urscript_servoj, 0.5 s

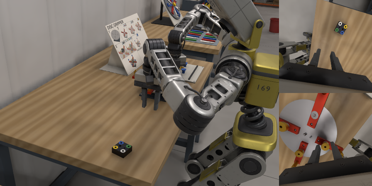R joints 113 35 -107 124 -76 77 -46, 332 -97 94, 0 0 -100, -76 -65 0, 34. L joints 103 82 -80 131 -73 106 -38, 294 312 164, 0 0 -100, 100 1 0, 33. Torso joints 336. Base. Camera 12 1158 662, 32 -83 -45, -92 -38 5
servoj([1.9642, 0.6032, -1.8649, 2.1619, -1.3315, 1.3457, -0.7944]) # right
rq_move(176) # right
servoj([1.8011, 1.4328, -1.3938, 2.2847, -1.2726, 1.8554, -0.6644]) # left
rq_move(179) # left
set_torso([0.336])
set_base([0.000, 0.000, 0.0000])

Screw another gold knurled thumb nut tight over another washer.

servoj([1.8949, 0.6189, -1.7937, 2.1638, -1.3689, 1.4032, -1.9758]) # right
set_base([0.000, 0.000, 0.0001])
